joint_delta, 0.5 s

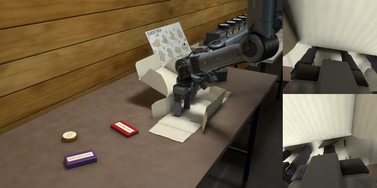R joints -1 7 -51 78 3 -66 50, 306 -11 28, 14 3 -99, -3 -100 -3, 0. L joints -13 2 -23 82 9 -69 12, 296 120 15, 0 0 -100, -3 -100 0, 83. Torso joints 652. Base. Camera -185 1243 611, 49 -78 -39, -85 -53 1

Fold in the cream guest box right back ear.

R389531674592347498481501 L501498502485496512499501 T499 B500500500
